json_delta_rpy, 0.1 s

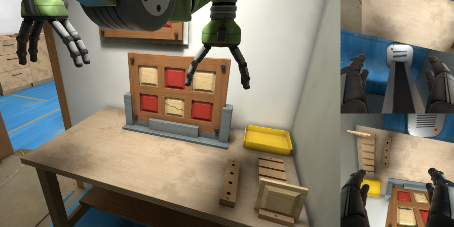R 388 -352 316, 0 0 -100, 0 100 0, 126, tips 18 -74 147, 18 74 147, -18 74 147, -18 -74 147. L 309 51 371, 0 0 -100, 0 -100 0, 126, tips 18 74 147, 18 -74 147, -18 -74 147, -18 74 147. Base. Camera -182 -323 470, 90 15 -41, 17 -99 1

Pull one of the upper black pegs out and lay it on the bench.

{"right": {"position": {"x": 1.0, "y": 0.2, "z": -0.3}}, "left": {"position": {"x": 1.0, "y": 0.2, "z": -0.3}}, "base": {"forward": 18.1, "left": -5.4, "turn_left": -1.9}}
